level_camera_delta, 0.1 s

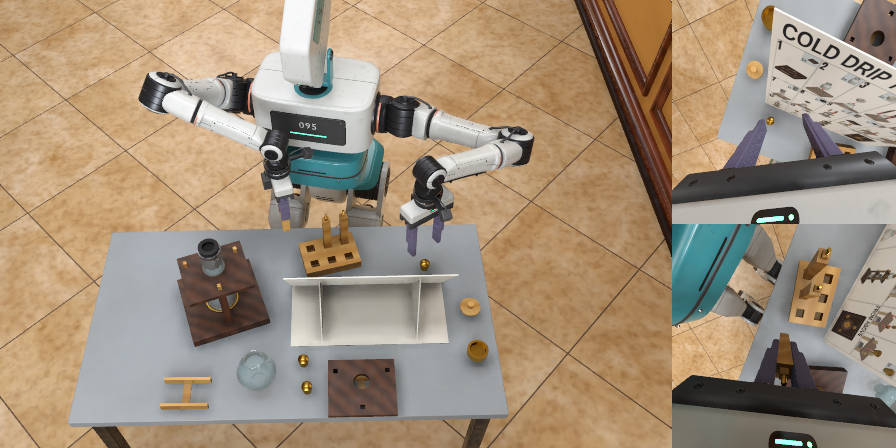R -174 1484 1208, 1 100 -1, 28 -1 -96, 19. L 196 1437 1059, 3 100 -4, -84 0 -54, 67. Base. Camera 1655, -2 79 62, 100 2 0

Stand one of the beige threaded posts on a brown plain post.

R454480515501498501481 L500500500500500500500 B500500500
